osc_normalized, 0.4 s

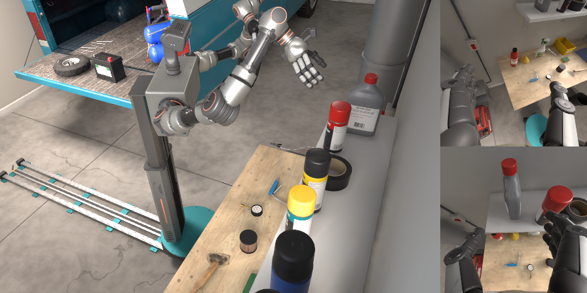R 648 -311 1621, 71 -25 -66, -34 -94 -1, 107, tips 0 -63 145, 23 62 147, 0 62 147, -23 62 147. L 487 193 1501, 59 -58 -56, -71 -71 0, 126, tips 0 76 145, 23 -74 146, 0 -74 147, -23 -74 147. Base. Camera 446 -1397 2193, -11 76 -64, 99 10 -6

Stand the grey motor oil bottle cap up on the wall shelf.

[-0.165, 0.055, 0.013, 0.000, 0.000, 0.000, -0.73, 0.000, 0.000, 0.000, 0.000, 0.000, 0.000, 0.000, 0.000, 0.000, 0.000, 0.000, 0.000, 0.000, 0.000, 0.000, 0.000, 0.000, 0.000, -1.00, 0.000, 0.000, 0.000, 0.000, 0.000, 0.000, 0.000, 0.000, 0.000, 0.000, 0.000, 0.000, 0.000, 0.000, 0.000]
